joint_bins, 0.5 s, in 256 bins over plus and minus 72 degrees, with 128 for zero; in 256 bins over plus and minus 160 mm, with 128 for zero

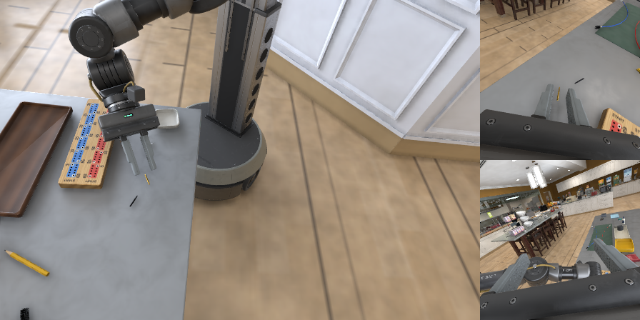R joints 78 43 -42 138 -48 -20 -61, 473 -56 465, 48 87 -7, 87 -49 -7, 110. L joints 77 -11 -119 26 -82 -36 19, 695 234 28, 39 72 -57, 88 -48 0, 23. Torso joints 773. Camera 961 545 573, -59 -23 -78, -53 83 15

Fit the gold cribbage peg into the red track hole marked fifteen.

128 128 128 128 128 128 128 255 125 126 127 122 132 128 124 35 128
